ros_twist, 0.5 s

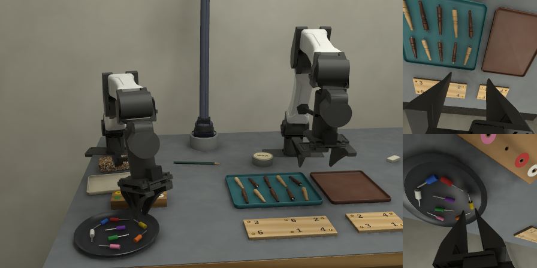R 543 -125 42, 18 15 -97, -73 68 -3, 22. L 397 296 109, -3 0 -100, -7 100 0, 75. Camera 1370 57 517, -94 -5 -33, -5 100 -1

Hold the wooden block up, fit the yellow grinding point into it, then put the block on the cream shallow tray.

right_twist: {linear: {x: -0.002, y: 0.006, z: -0.045}, angular: {x: 0.01, y: -0.04, z: 0.00}}
right_gripper: {position: 0.022}
left_twist: {linear: {x: 0.000, y: 0.000, z: 0.000}, angular: {x: 0.00, y: 0.00, z: 0.00}}
left_gripper: {position: 0.075}
